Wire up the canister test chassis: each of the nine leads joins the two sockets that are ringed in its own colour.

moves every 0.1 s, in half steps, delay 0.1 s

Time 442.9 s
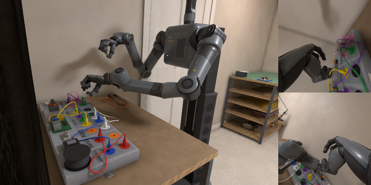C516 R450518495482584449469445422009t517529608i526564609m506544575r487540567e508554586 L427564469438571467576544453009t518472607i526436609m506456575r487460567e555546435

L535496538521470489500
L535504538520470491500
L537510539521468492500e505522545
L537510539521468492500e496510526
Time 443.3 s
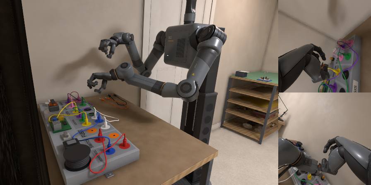C516 R450518495482584449469445422009t517529608i526564609m506544575r487540567e508554586 L435564477451581467587544479009t518472607i526436609m506456575r487460567e557552444

L535512538520470494500e491500511
L535514538522470495500e490496505
L536514536522470495500e488494504
L538514537521472496500e488496509
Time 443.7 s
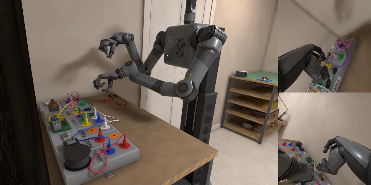C516 R450518495482584449469445422009t517529608i526564609m506544575r487540567e508554586 L443567485462588471591541506009t518472607i526436609m506456575r487460567e556553448

L539514540520474498500e496506521
L537514539517478499500e506514532
L524510526510488499500
L510504511503496499500
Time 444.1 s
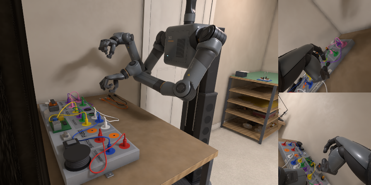C516 R450518495482584449469445422009t517529608i526564609m506544575r487540567e508554586 L452570493468592477589537528009t518472607i526436609m506456575r487460567e556554452

hold
hold
hold
hold
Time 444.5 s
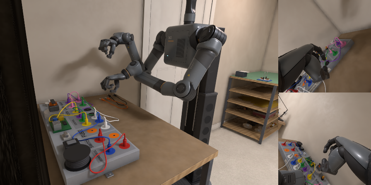C516 R450518495482584449469445422009t517529608i526564609m506544575r487540567e508554586 L452571494469592478588537528009t518472607i526436609m506456575r487460567e556554453

B500500495
B500500482
B500500463
R500500504 L498500503 B500500446
B500500438
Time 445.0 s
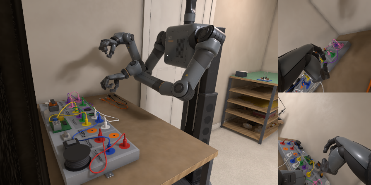C516 R448518501479584450466446424009t517529608i526564609m506544575r487540567e511554589 L451570500467592479590537524009t518472607i526436609m506456575r487460567e553554454

B500500436
B500500444
B500500456
B500500474
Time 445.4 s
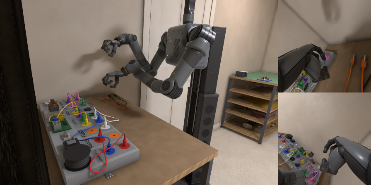C516 R446518524471584453454445430009t517529608i526564609m506544575r487540567e523554601 L448571522465592484592537509009t518472607i526436609m506456575r487460567e540554461

hold
R499500494 L500500496
hold
hold
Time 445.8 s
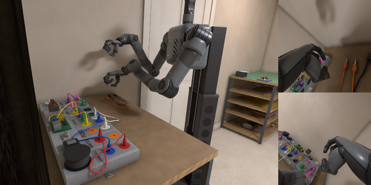C516 R446518533468584455449445434009t517529608i526564609m506544575r487540567e527554604 L448570531464592487593537503009t518472607i526436609m506456575r487460567e536554463

hold
hold
L499506509508488498500
L498512515518478494500
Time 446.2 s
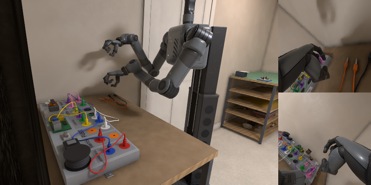C516 R446518532468584455449445433009t517529608i526564609m506544575r487540567e527554604 L448570530464592487593537503009t518472607i526436609m506456575r487460567e537554463

L497514517520474494500
L498516515520472494500
L499518513522472495500
L502520513522472495500e496498526
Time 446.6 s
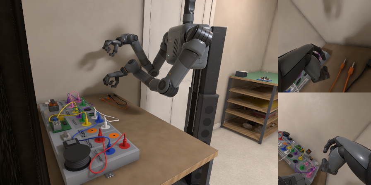C516 R446518532468584455449445433009t517529608i526564609m506544575r487540567e527554604 L447573533470595494592531525009t518472607i526436609m506456575r487460567e538555471

L500520512522474495500e487492513
L498520511521474496500e485490509
L501520510521472496500e487490510
L501520510521472496500e488492509
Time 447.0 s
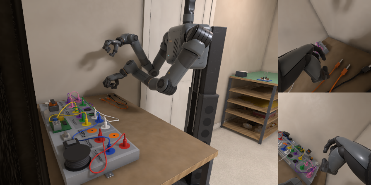C516 R446518532468584456449445433009t517529608i526564609m506544575r487540567e527554604 L447578536474596504586522547009t518472607i526436609m506456575r487460567e536554476

L501520510523474498500e488494509
L499520509523474498500e489494507
L500520507523472498500e489492507
L502522508521472496500e490492505
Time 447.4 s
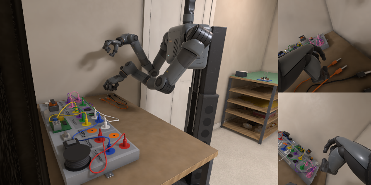C516 R446518532468584455449445433009t517529608i526564609m506544575r487540567e527554604 L447582539474596513576512564009t518472607i526436609m506456575r487460567e534553478

L502522508523474498500e491494504
L501520510522474499500e491494504
L500522507520474498500e491494504
L500524507519478500500e492494502
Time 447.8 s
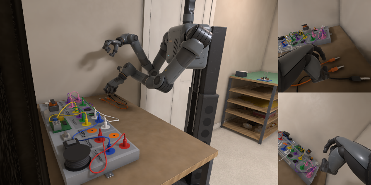C516 R446518532468584455449445433009t517529608i526564609m506544575r487540567e527554604 L448587541472593524559497580009t518472607i526436609m506456575r487460567e532551479

L500520507512486500500e492494498
L501514506e490494496
L501508503
hold
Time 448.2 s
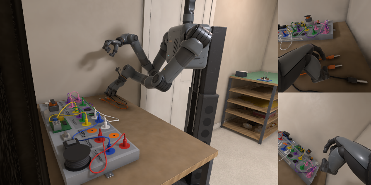C516 R446518532468584455449445433009t517529608i526564609m506544575r487540567e527554604 L448591543469591529550489586009t518472607i526436609m506456575r487460567e530550479

hold
hold
L496512510500494500500e489492510
L492526516500488500500e479482520
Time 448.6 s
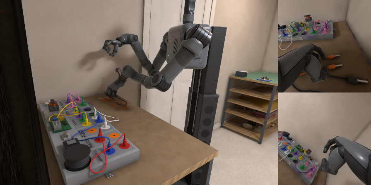C516 R446518532468584455449445433009t517529608i526564609m506544575r487540567e527554604 L447592543469591529550489586009t518472607i526436609m506456575r487460567e530550479

L491532518500488500500e477478521
L492530514500488500500e480478518
L496524507500492500500e485486512
L501520503500496500500e491492506
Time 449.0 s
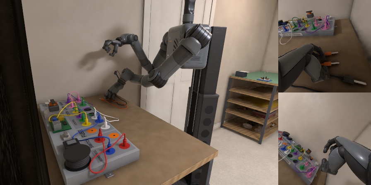C516 R446518532468584455449445433009t517529608i526564609m506544575r487540567e527554604 L445599546466591526541490590009t518472607i526436609m506456575r487460567e525545483

L502520501e493494503
L500516500e493494500
hold
L500504500
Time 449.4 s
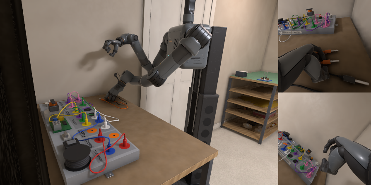C516 R446518532468584455449445433009t517529608i526564609m506544575r487540567e527554604 L446602546466591525541490591009t518472607i526436608m506456575r487460567e523544484

L500504500501500498500i500500501
hold
Lt500497501i500502501
Lt500495500i500504500
